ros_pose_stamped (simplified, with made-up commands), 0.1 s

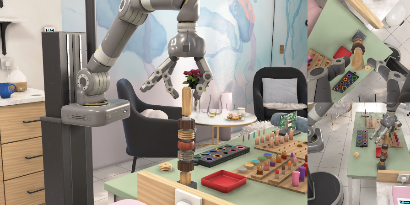R 623 -293 348, 0 0 -100, -95 -31 0, 41, tips 0 -33 176, 30 124 157, 0 31 178, -30 122 159. Base. Camera 1032 -1301 501, -45 88 -17, 89 46 0
pose: {position: {x: 0.6233, y: -0.2925, z: 0.3478}, orientation: {x: -0.809, y: 0.588, z: 0.002, w: 0.001}}
gripper: {position: 0.0414}
thumb: {thumb_x: 0.0000, thumb_y: -0.0334, thumb_z: 0.1757}
index: {index_x: 0.0303, index_y: 0.1243, index_z: 0.1571}
middle: {middle_x: 0.0000, middle_y: 0.0313, middle_z: 0.1781}
ring: {ring_x: -0.0303, ring_y: 0.1224, ring_z: 0.1591}
base: {forward: 0.0000, left: 0.0000, turn_left: 0.000}

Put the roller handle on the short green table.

pose: {position: {x: 0.6238, y: -0.2919, z: 0.3478}, orientation: {x: -0.653, y: 0.757, z: 0.000, w: 0.000}}
gripper: {position: 0.0415}
thumb: {thumb_x: 0.0000, thumb_y: -0.0331, thumb_z: 0.1757}
index: {index_x: 0.0303, index_y: 0.1244, index_z: 0.1570}
middle: {middle_x: 0.0000, middle_y: 0.0317, middle_z: 0.1781}
ring: {ring_x: -0.0303, ring_y: 0.1254, ring_z: 0.1562}
base: {forward: 0.0002, left: 0.0000, turn_left: 0.000}
